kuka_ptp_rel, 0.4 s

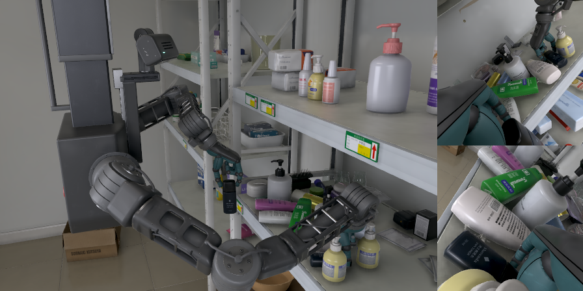R joints 53 43 -35 73 77 -86 -57, 621 -334 21, 3 -17 -99, 34 93 -15, 23, tips 15 20 125, 15 72 125, 6 44 64, -10 41 57. L joints 108 28 -92 129 67 -80 87, 392 -31 164, 2 -3 -100, -95 32 -3, 23, tips 15 -20 124, 15 -72 126, 6 -45 66, -10 -42 59. Torso joints 413. Base. Camera 12 -1112 637, 29 91 -29, 95 -31 -2

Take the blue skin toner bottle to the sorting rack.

R: PTP_REL {A1 0.67, A2 -0.05, A3 0.24, A4 -0.08, A5 0.43, A6 -1.00, A7 0.37}
R: GRIP(7.8)
R: SET_thumb({thumb_x -0.9, thumb_y -2.8, thumb_z 0.6})
R: SET_index({index_x -0.5, index_y 3.0, index_z -0.2})
R: SET_middle({middle_x 0.0, middle_y 1.0, middle_z -1.5})
R: SET_ring({ring_x 0.0, ring_y 2.3, ring_z -1.4})
L: GRIP(8.4)
